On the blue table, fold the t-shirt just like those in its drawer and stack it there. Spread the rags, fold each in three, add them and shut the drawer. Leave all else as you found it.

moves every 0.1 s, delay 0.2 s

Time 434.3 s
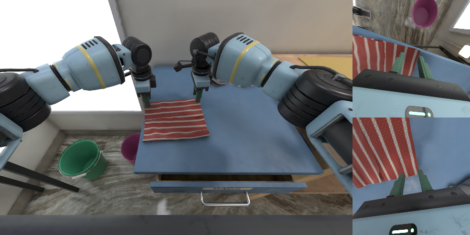C551 R530608362500600500489500599036e577550301 L477607356500600501489499599035e425551300 E500552

R500510499 L500508500
R500508500 L500507500
R500504500 L500505500
R500502500 L500503500
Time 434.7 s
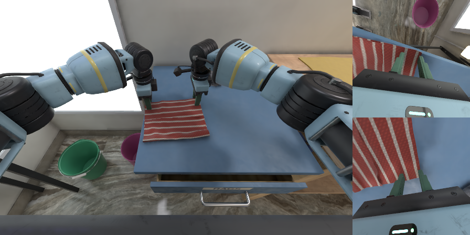C551 R529613361500600500489500599036e577553301 L477612356500600501489499599035e425553299 E500552

hold
hold
R500500500500500500497
R500500500500500500496
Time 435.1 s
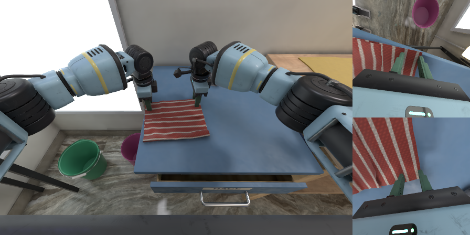C551 R529613361500600500489500599036e577553301 L477613356500600501489499599035e425554299 E500552

hold
R500500500500500500503
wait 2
R500501500 L500501500
R500502500 L500503500
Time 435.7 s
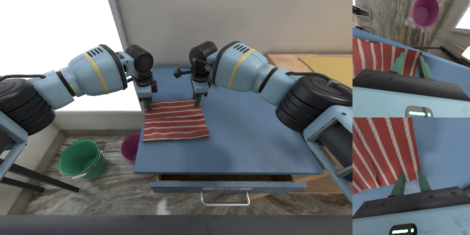C551 R529613361500600500489500599032e577553301 L477613356500600501489499599035e425554299 E500552

R500504500 L500504500
R500504500 L500505500
R500505500
hold
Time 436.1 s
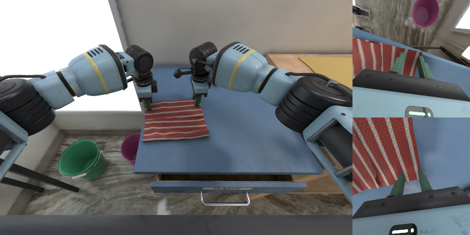C551 R529614361500600500489500599035e577554301 L477613356500600501489499599035e425554300 E500552

hold
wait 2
R500505500498500500500 L500505500499500500500
L500505500498500500500
L500504500
